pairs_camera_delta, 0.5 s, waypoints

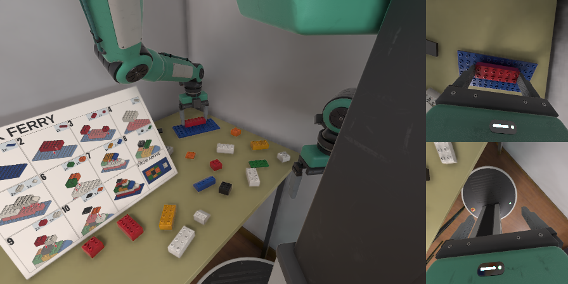R 248 114 515, -1 83 56, 99 -6 10, 110. L -82 -98 953, -1 82 57, 91 -23 35, 94. Base. Camera 491, 1 -83 -56

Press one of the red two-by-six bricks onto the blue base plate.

R: position x=+0 y=+0 z=+0 | L: position x=+0 y=+3 z=+1 rotation rx=+0.0 ry=-0.3 rz=-0.2 grip=-14 | base forward=+0 left=+0 turn_left=+0.0
